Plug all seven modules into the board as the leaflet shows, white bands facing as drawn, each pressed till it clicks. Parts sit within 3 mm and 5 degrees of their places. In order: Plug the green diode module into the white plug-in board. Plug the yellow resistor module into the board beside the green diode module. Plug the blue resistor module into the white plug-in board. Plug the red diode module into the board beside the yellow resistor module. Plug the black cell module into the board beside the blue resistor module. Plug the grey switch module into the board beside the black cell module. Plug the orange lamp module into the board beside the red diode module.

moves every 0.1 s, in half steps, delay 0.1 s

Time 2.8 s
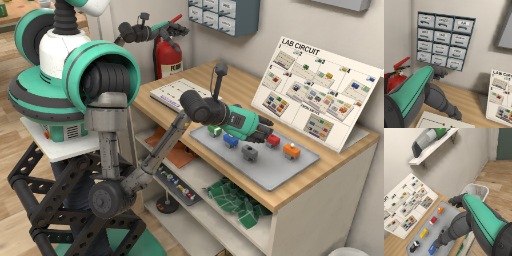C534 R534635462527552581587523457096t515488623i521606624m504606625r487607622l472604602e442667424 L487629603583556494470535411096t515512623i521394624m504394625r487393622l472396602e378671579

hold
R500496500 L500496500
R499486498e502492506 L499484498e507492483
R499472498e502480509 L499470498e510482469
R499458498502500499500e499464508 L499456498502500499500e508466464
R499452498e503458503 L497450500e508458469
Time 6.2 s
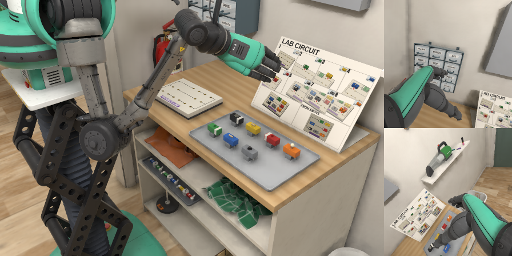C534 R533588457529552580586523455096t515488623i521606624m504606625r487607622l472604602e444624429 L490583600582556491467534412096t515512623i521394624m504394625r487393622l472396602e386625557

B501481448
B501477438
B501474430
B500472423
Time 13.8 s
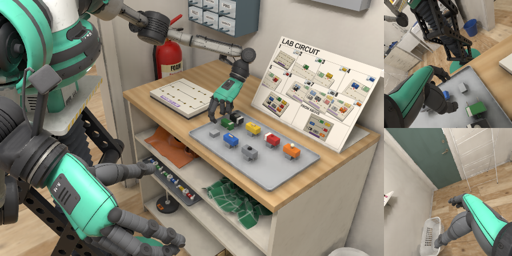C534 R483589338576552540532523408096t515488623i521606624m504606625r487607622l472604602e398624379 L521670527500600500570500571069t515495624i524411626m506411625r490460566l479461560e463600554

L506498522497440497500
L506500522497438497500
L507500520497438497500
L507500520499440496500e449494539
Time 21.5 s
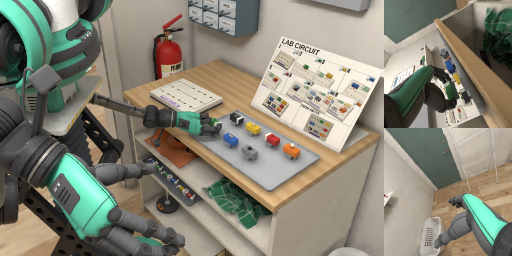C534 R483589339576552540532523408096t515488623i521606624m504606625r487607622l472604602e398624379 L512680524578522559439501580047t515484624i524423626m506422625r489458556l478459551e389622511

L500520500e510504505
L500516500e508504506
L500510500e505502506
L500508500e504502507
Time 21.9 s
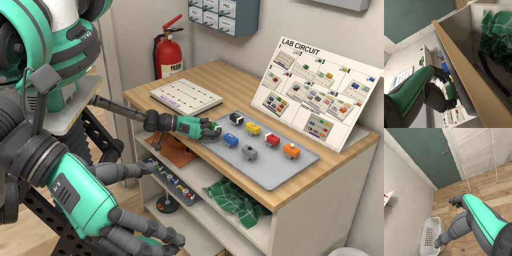C534 R483589339576552540532523408096t515488623i521606624m504606625r487607622l472604602e398624379 L512684524578522559439501580047t515484624i524423626m506422625r489458556l478459551e391623512

L500506500
hold
hold
hold
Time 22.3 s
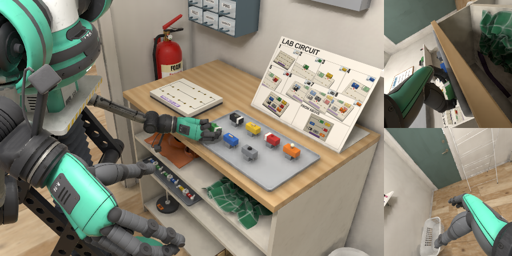C534 R483589339576552540532523408096t515488623i521606624m504606625r487607622l472604602e398624379 L512685524578522559440501580047t514484624i524423626m506422625r489458556l478459551e392623512

Lt501489499i500505499m499505499
Lt501500500i500501500m500501500
Lt500501500i500499500m500499500
Lt500501500i500498500m501498500
Lt500501500i500498500m500498500
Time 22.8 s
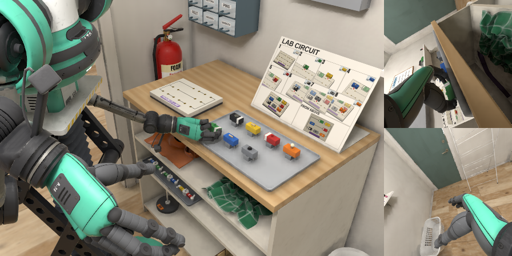C534 R483589339576552540532523408096t515488623i521606624m504606625r487607622l472604602e398624379 L512685524578522559439501580050t514486624i524422626m506421625r489458556l478459551e392623512

Lt500502500i500497500m500497500
Lt500506500i500494500m500494500r500500503l500501501
Lt500505500i500495500m500495500r500501504l501502505
Lt501503500r501503504l500501504
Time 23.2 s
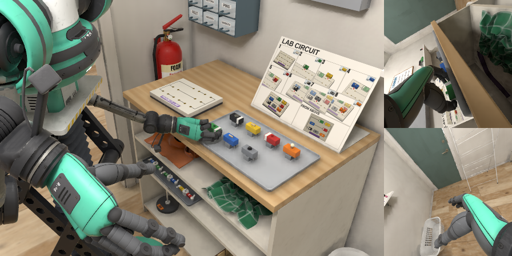C534 R483589339576552540532523408096t515488623i521606624m504606625r487607622l472604602e398624379 L512685524578522559439501580059t514490625i524416626m506416625r490458558l478459552e392623512

Lr500501505l501501502
Lr500500504l500500502e499500511
L500498500r500500504
L500496500r500500502
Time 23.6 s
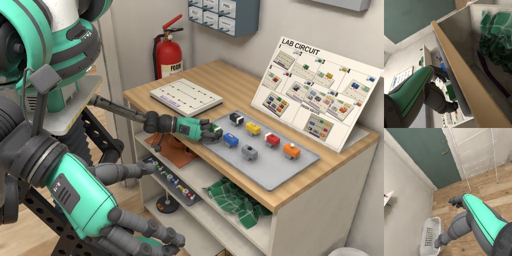C534 R483589339576552540532523408096t515488623i521606624m504606625r487607622l472604602e398624379 L512685524578522559439501580062t515492624i524415626m506414625r490460563l478461556e392623513

L500494500r500500502l501500502
L500486500e492496512
L500474500e486494518
L499462498498500501500l500500501e479490518
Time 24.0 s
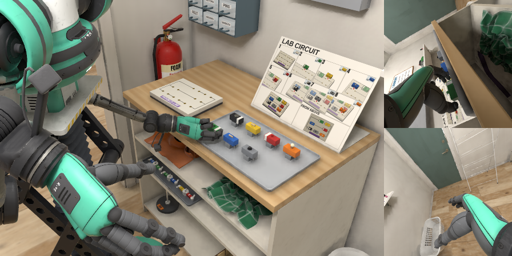C534 R483589339576552540532523408096t515488623i521606624m504606625r487607622l472604602e398624379 L512683524578522559439501580062t515492624i524415626m506414625r490460566l479461558e390623516

L497454497495500507500
L499456498488500516500
L501466502477500531500
L504476502468502542500
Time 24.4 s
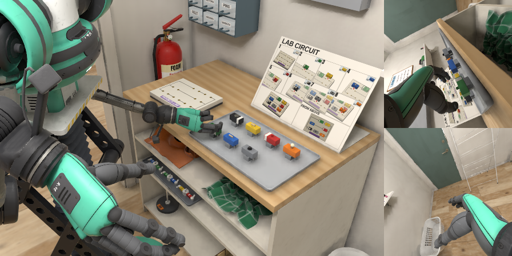C534 R483589339576552540532523408096t515488623i521606624m504606625r487607622l472604602e398624379 L512676524576529558439501579062t515492624i524415626m506414625r490460566l478461559e386621518

L505480503464502547500
L505480503464502547500e527498583
L505480503464500547500e544494595
L507482502464500547500
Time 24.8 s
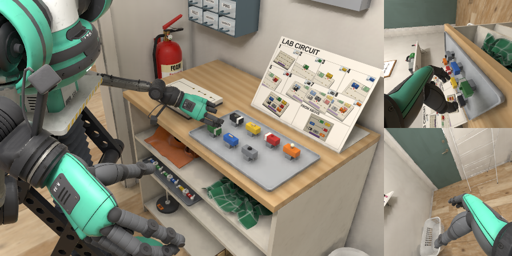C534 R483589339576552540532523408096t515488623i521606624m504606625r487607622l472604602e398624379 L512673524563562547440500580062t515492624i524415626m506414625r490460566l478461559e388620531

L510484505464500547500
L511486506464504547500
L511488506467510545500
L512490508472522544500e582484563
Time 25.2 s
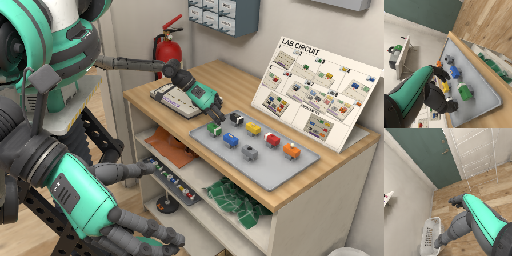C534 R483589339576552540532523408096t515488623i521606624m504606625r487607622l472604602e398624379 L513671524539588529440500580062t515492624i524415626m506414625r490460566l478461559e400618548

L511492509476534540500
L512492508479540537500
L512494508482542537500
L514496507488546532500
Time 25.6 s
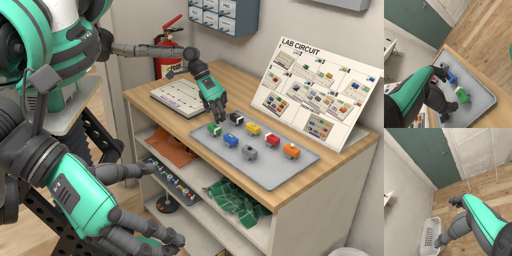C534 R483589339576552540532523408096t515488623i521606624m504606625r487607622l472604602e398624379 L514669525516598508457500590062t515492624i524415626m506414625r490460566l478461559e417614559

L514498507493550522500
L511498504496554511500
L511498504498558504500
L511500504500560500500
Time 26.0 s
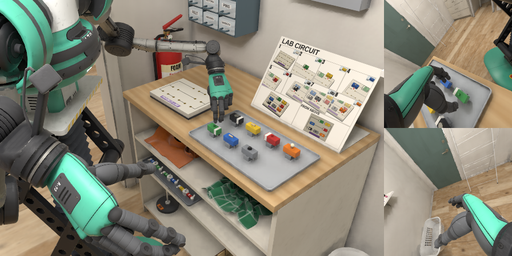C534 R483589339576552540532523408096t515488623i521606624m504606625r487607622l472604602e398624379 L516669525500600500489500599062t515492624i524415626m506414625r490460566l478461559e435611560

L511502504500558500500
L511502504500558500500
L511502504501558502500
L508504503503558500500
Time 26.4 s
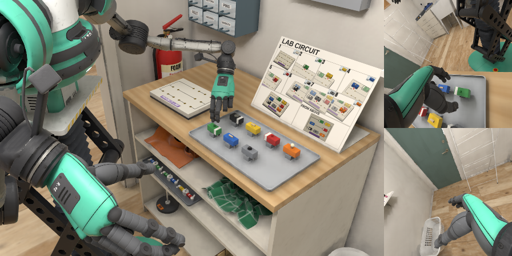C534 R483589339576552540532523408096t515488623i521606624m504606625r487607622l472604602e398624379 L518669526500600499530501595062t515492624i524415626m506414625r490460566l478461559e448609557

L507506502500558500500
L507506502500556500500
L507506502500554500500
L506512500500544500500
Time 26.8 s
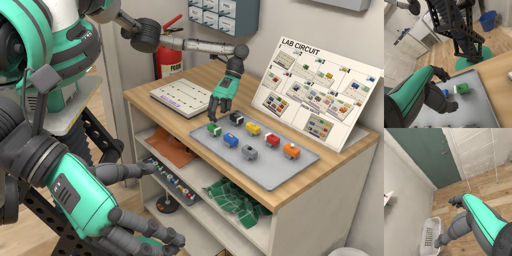C534 R483589339576552540532523408096t515488623i521606624m504606625r487607622l472604602e398624379 L520670527500600500568500573062t515492624i524415626m506414625r490460566l478461559e461605551

L504518502500528500500
L501518502
L501510502502504499500
hold
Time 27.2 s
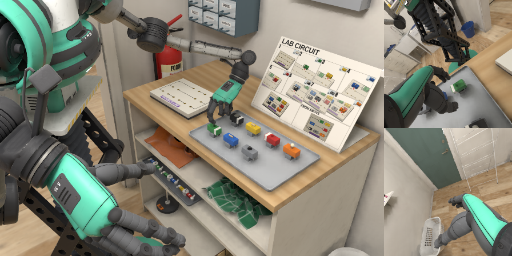C534 R483589339576552540532523408096t515488623i521606624m504606625r487607622l472604602e398624379 L520673527499600500580501560062t515492624i524415626m506414625r490460566l478461559e464605548

hold
hold
hold
L486514499t500495500i500504500m500505500
L472530498
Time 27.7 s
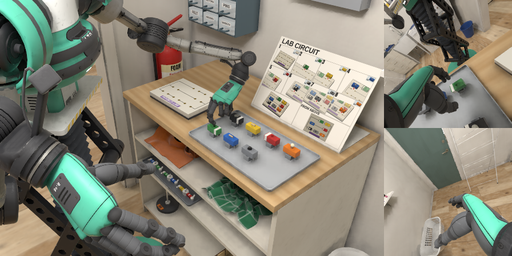C534 R483589339576552540532523408096t515488623i521606624m504606625r487607622l472604602e398624379 L521673527500600500580500560062t515492624i524415626m506414625r490460566l478461559e464605548

L469542501i500504500m500505500
L480538502t500496500i500505500m500505500
L489532499t500501500i500501500m500501500
L496522498t500495499i500503499m500503499
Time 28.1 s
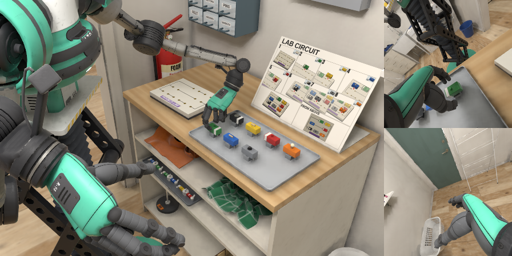C534 R483589339576552540532523408096t515488623i521606624m504606625r487607622l472604602e398624379 L516681527500600500580500560050t515486625i524421626m506421625r490460566l478461559e460607548

L499512498t500499500i500502500m500501500
Lt500496500i500503500m500503500
Lt500489499i500506500m500506499r500500497l501500498
Lt500499500i501500500m500499500r500500501l501500501
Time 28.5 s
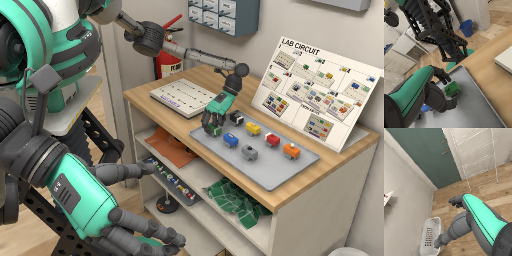C534 R483589339576552540532523408096t515488623i521606624m504606625r487607622l472604602e398624379 L515683527500600500580500560046t515484624i524423625m506423625r490460566l478461559e461608548

Lt500503500i500498500m500498500r500500501
Lt500498501i500505500m500504501
Lt500490500i500512500m500511500
Lt500488500i500512500m500512500
